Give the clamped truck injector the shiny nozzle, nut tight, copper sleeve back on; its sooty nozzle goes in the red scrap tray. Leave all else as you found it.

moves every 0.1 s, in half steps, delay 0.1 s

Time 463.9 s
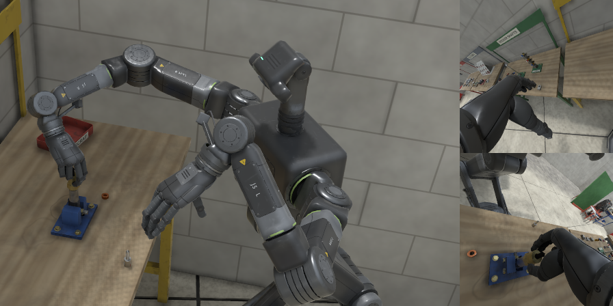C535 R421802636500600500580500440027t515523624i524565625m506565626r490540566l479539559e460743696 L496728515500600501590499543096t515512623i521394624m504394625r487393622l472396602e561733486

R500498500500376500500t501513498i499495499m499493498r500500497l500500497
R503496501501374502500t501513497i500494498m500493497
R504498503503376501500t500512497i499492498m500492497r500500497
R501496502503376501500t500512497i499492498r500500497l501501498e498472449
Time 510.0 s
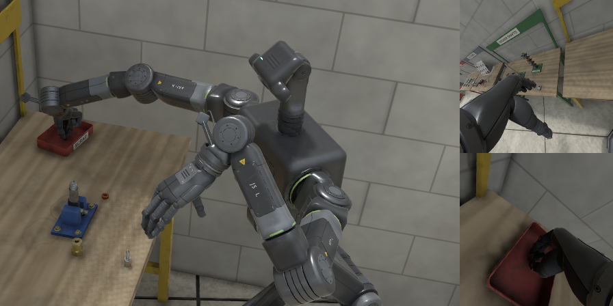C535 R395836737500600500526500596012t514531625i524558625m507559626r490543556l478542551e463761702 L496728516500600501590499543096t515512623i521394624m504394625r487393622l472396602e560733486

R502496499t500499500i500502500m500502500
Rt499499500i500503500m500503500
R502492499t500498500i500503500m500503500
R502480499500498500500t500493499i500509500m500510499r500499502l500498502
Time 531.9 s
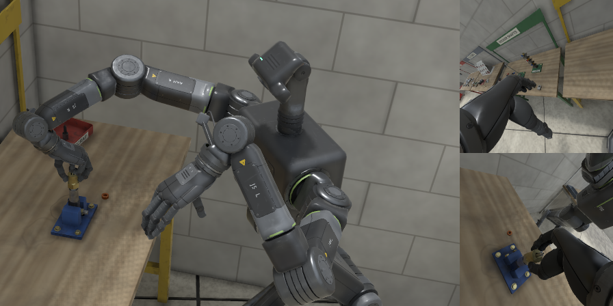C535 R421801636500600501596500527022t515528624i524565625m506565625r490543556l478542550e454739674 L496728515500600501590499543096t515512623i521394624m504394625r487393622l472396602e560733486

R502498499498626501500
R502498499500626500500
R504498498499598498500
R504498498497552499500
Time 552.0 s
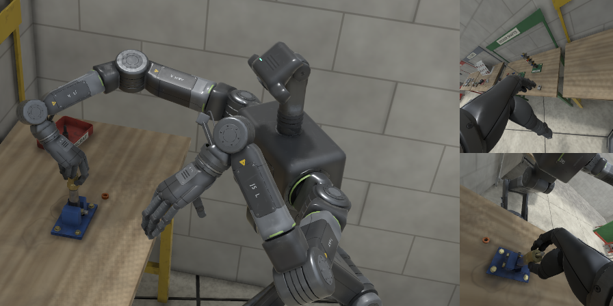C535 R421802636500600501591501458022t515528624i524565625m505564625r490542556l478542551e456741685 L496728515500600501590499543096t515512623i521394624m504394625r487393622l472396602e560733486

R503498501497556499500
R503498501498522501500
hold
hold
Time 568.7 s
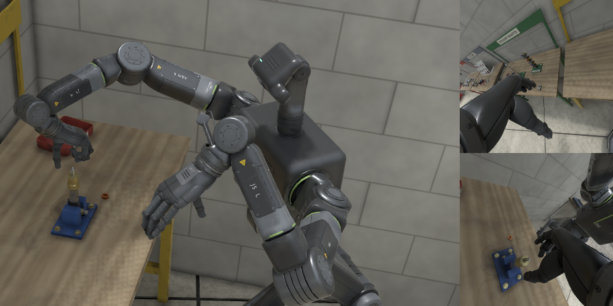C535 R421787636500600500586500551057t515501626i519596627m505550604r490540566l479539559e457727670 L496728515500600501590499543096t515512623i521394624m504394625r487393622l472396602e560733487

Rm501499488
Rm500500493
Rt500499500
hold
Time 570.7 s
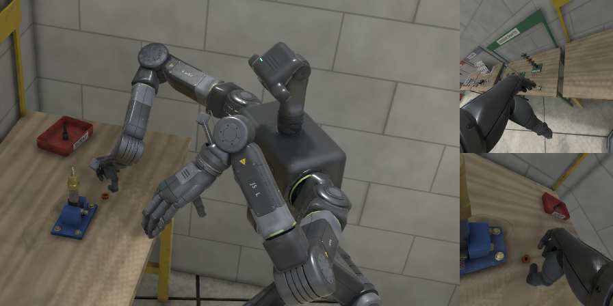C535 R440833666501600500434500575021t516521607i517571607m506544574r490540566l479539559e471750715 L496728516500600501590499543096t515512623i521394624m504394625r487393622l472396602e560733487

R497528499t501505498i501494498m500500498r500500498l500500498e498512501
Rt500501500i500499500m500501500r499500500l501500500
Rt500501500i499502501r500500501l500500501
Ri499504501m500500501l500500501
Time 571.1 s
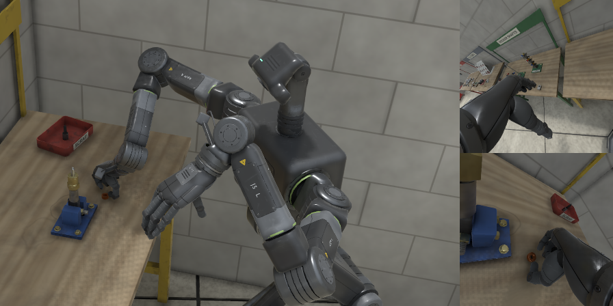C535 R439839666500600500429500570018t517523606i517568607m506544573r490540565l479539559e471754716 L496728515500600501590499543096t515512623i521394624m504394625r487393622l472396602e560733487

hold
Ri500501500
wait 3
R501498497
hold
hold
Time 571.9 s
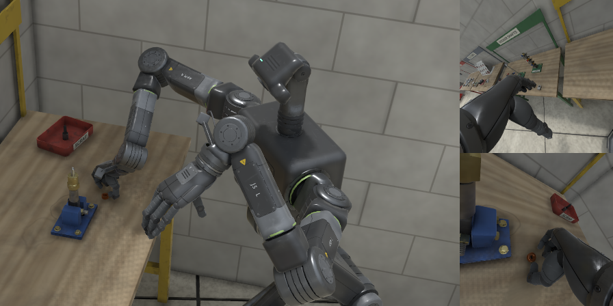C535 R439838666500600500429500570020t516523606i517571607m506544574r490540566l479539560e471754716 L496728515500600501590499543096t515512623i521394624m504394625r487393622l472396602e560733487

hold
R500510500t501502500i500498500
R499522498t501504500i500495500
R501526497t501504500
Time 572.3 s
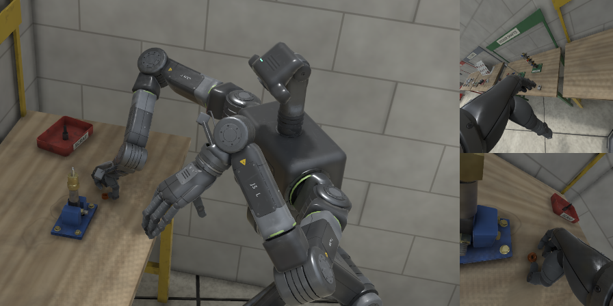C535 R439840665500600500429500570019t517523606i517570607m506544574r490540566l479539560e471754715 L497728515500600501590500543096t515512623i521394624m504394625r487393622l472396602e560733487

R501520497t500503500i500495500
R502510499498500501500t500502500i500495500
Rt500502500
Rt500502500i500495500
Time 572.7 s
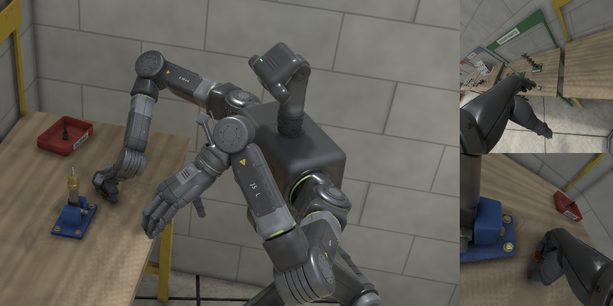C535 R439843665500600500429500570011t517527606i518564607m506543574r490540566l479539560e470756714 L496728515500600501590499543096t515512623i521394624m504394625r487393622l472396602e560733487

Rt500503500i500495500
R500500500t500499500i500499500
Rt500502499i500498499m500500499r500500499l500500499
Rt501505498i501496498m500500497r500500497l501500497
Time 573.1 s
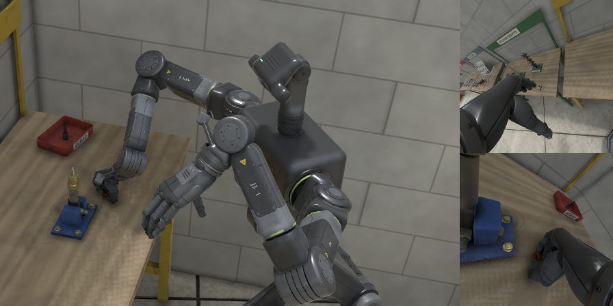C535 R439843665500600500429500570010t517528606i518562608m506543574r490540566l478539560e470756714 L497728515500600501590500543096t515512623i521394624m504394625r487393622l472396602e560733487

Rt501506498i501496498
Rt501506498i501494498m500500497r500500497l501501497
R502490499m500500497r500500497l501500498
R502472499m500500497l500500498
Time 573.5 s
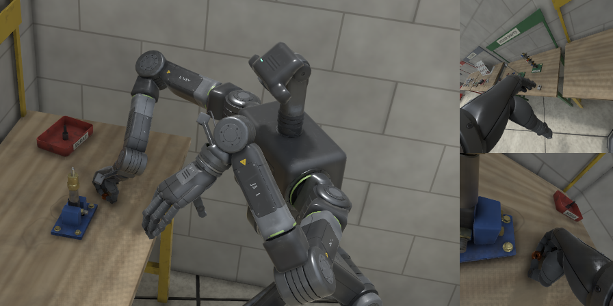C535 R439843665500600500429500570008t518530606i518562608m506543570r490540563l479540556e470756714 L497728515500600501590500543096t515512623i521394624m504394625r487393622l472396602e560733487

R497442495500498500500i501493497m500500497r500500497l500500498
R494408489500494500500
R487384480500490500500m500500497r500500497l500501498
R483378468500486500500
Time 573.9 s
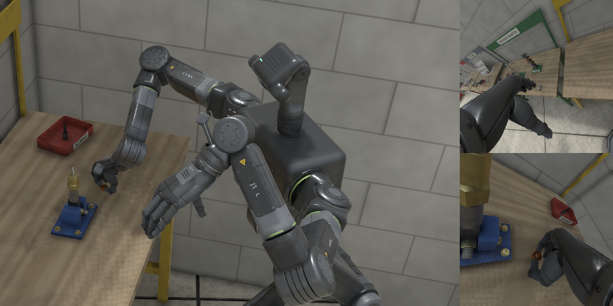C535 R438831664500600500427500568008t518530606i518563608m506544567r491540560l479540554e472753717 L496728515500600501590499543096t515512623i521394624m504394625r487393622l472396602e560733487

R475378457500484500500m500500497r499501498l500501498
R470382448500484500500
R464388442500484500500
R461394435502484499500m500501499r500501499l500501499
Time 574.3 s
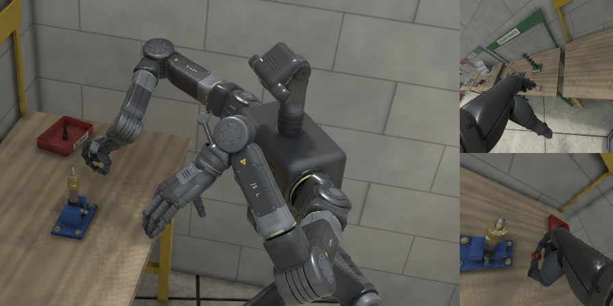C535 R433808656500600499421500561008t518530606i518563608m506544564r490541557l478541552e472747716 L497728515500600501590500543096t515512623i521394624m504394625r487393622l472396602e560733487

R459404431501484502500
R461420432501486502500e472456447
R465448439500488500500t499505498m500501500r500501499e475464450
R469480446500490500500
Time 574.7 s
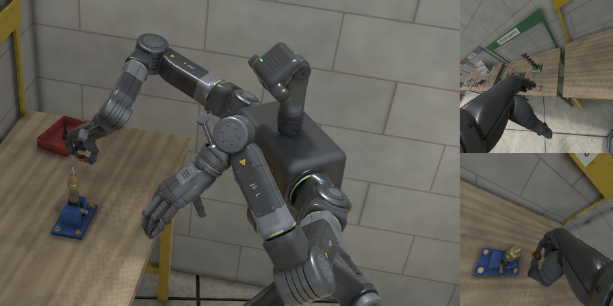C535 R425792643500600500415500553008t518530606i518563608m506545563r490542557l478542551e467739707 L496728515500600501590499543096t515512623i521394624m504394625r487393622l472396602e560733487

R477504462
R489512483498496501500
R498508496498498501500
hold
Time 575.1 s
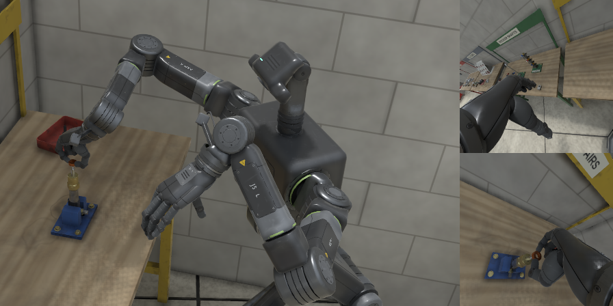C535 R421792636500600500413500549009t517530607i518563608m506545563r490542556l478542551e463736700 L496728515500600501590499543096t515512623i521394624m504394625r487393622l472396602e561733487

hold
hold
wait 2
R500502500
R500506500
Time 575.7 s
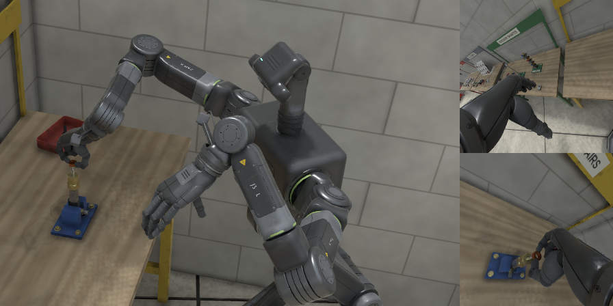C535 R421792636500600500413500549009t517530607i518563608m506545563r490542556l478542551e463737701 L496728515500600501590499543096t515512623i521394624m504394625r487393622l472396602e561733487

R500508500
R500510500
R503510501
R503512501
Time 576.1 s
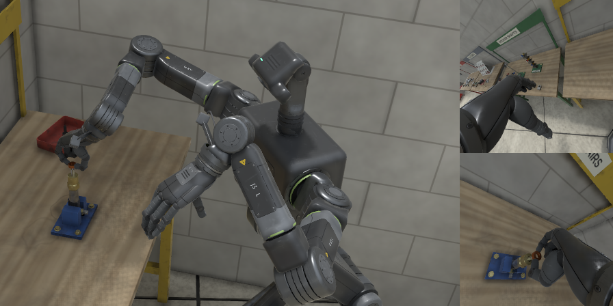C535 R421794636500600500413500549009t517530607i518563608m506545563r490542556l478542551e463737700 L496728515500600501590499543096t515512623i521394624m504394625r487393622l472396602e561733487

R503510501
R503512501
R503510501
R503510501
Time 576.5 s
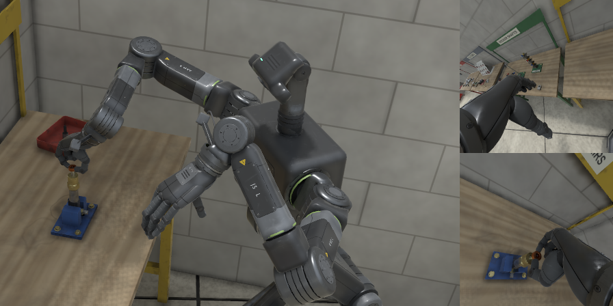C535 R421796636500600500413500549009t517530607i518563608m506545563r490542556l478542551e463738700 L496728515500600501590499543096t515512623i521394624m504394625r487393622l472396602e561733487

R501510502
R501512502
R501512502
R503512501
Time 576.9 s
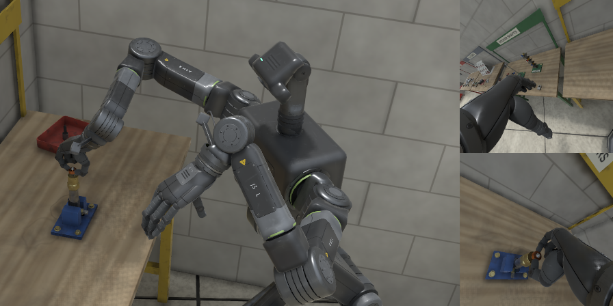C535 R421799636500600500413500549009t517530607i518563608m506545563r490542556l478542551e462739700 L496728515500600501590499543096t515512623i521394624m504394625r487393622l472396602e561733487

R503510501
R502508499
hold
R503498501
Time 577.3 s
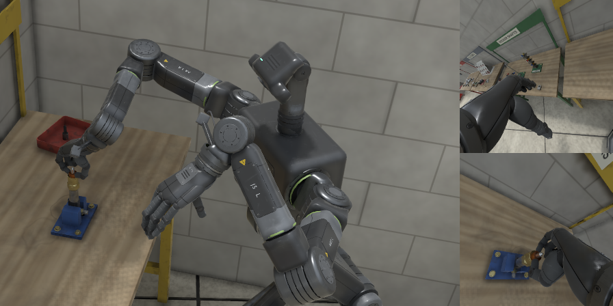C535 R421801636500600500413500549009t517530607i518563608m506545563r490542556l478542551e462740700 L496728515500600501590499543096t515512623i521394624m504394625r487393622l472396602e561733487

hold
hold
hold
hold
hold
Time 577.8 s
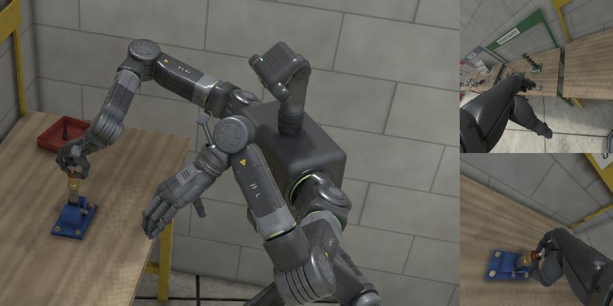C535 R421801636500600500413500549009t517530607i518563608m506545563r490542556l478542551e462740700 L496728515500600501590499543096t515512623i521394624m504394625r487393622l472396602e561733487

R500498500500502500500t500504498i501494497r500501500
R500498500500504500500t500501499i500498499r500501500
Rt500499500i500501500r500499500
Rt500498500i500501500r500499500
Rt500497500i500502500
